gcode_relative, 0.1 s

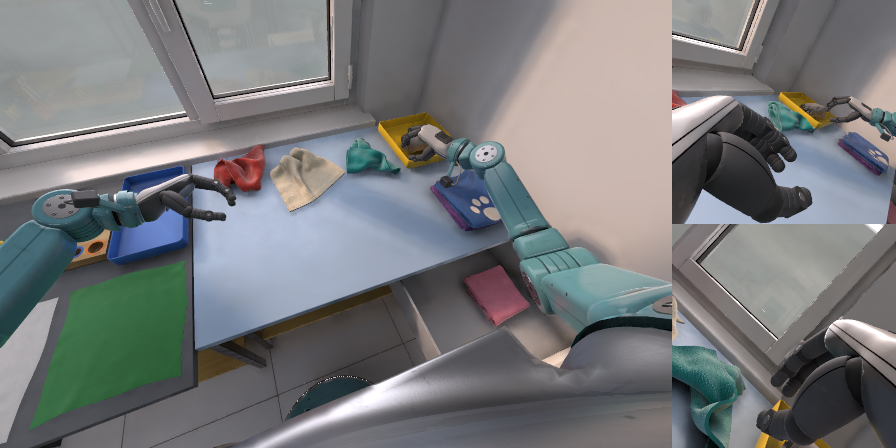R 649 -427 815, 59 16 -79, 76 21 61, 26, tips 15 26 124, 21 67 125, 4 67 125. L 535 77 897, -47 -80 -37, -87 50 1, 28, tips 15 -25 125, 21 -68 125, 4 -68 125. Base. Head -20 54. Camera 172 -25 1267, 55 -20 -81, -34 -94 0

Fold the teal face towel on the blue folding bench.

T1 G91 G1 X0.0 Y0.1 Z-8.7 A0.0 B0.0 C0.0 S26.1
T2 G91 G1 X0.2 Y0.1 Z-8.8 A0.0 B0.0 C0.0 S28.2
